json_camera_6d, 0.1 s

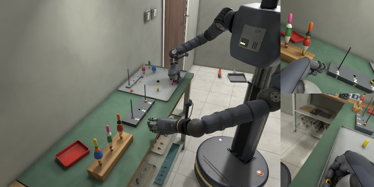R 289 -83 1507, 36 87 33, -45 47 -76, 3, tips 18 33 106, 18 58 108, 6 44 72, -10 40 64, -21 39 58. L 104 128 987, -6 1 100, 100 -6 7, 96, tips 15 12 123, 21 -106 124, 4 -106 125, -12 -107 122, -28 -104 102. Base. Camera 755, -5 -84 -54
{"right": {"position": [0.289, -0.083, 1.507], "rotation": [0.815, -0.129, -0.565, -0.450, 0.472, -0.758], "gripper": 0.003, "thumb": [0.018, 0.033, 0.106], "index": [0.018, 0.058, 0.108], "middle": [0.006, 0.044, 0.072], "ring": [-0.010, 0.040, 0.064], "little": [-0.021, 0.039, 0.058]}, "left": {"position": [0.104, 0.128, 0.987], "rotation": [-0.056, -0.998, 0.002, 0.996, -0.056, 0.065], "gripper": 0.096, "thumb": [0.015, 0.012, 0.123], "index": [0.021, -0.106, 0.124], "middle": [0.004, -0.106, 0.125], "ring": [-0.012, -0.107, 0.122], "little": [-0.028, -0.104, 0.102]}, "base": [0.000, 0.000, 0.000]}

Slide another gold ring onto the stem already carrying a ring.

{"right": {"position": [0.288, -0.087, 1.505], "rotation": [0.815, -0.130, -0.565, -0.450, 0.472, -0.758], "gripper": 0.000, "thumb": [0.018, 0.035, 0.105], "index": [0.019, 0.055, 0.107], "middle": [0.006, 0.044, 0.069], "ring": [-0.010, 0.040, 0.061], "little": [-0.020, 0.039, 0.056]}, "left": {"position": [0.104, 0.128, 0.987], "rotation": [-0.056, -0.998, 0.003, 0.996, -0.056, 0.065], "gripper": 0.096, "thumb": [0.015, 0.012, 0.123], "index": [0.021, -0.106, 0.124], "middle": [0.004, -0.106, 0.125], "ring": [-0.012, -0.107, 0.122], "little": [-0.028, -0.104, 0.102]}, "base": [0.000, 0.000, 0.000]}
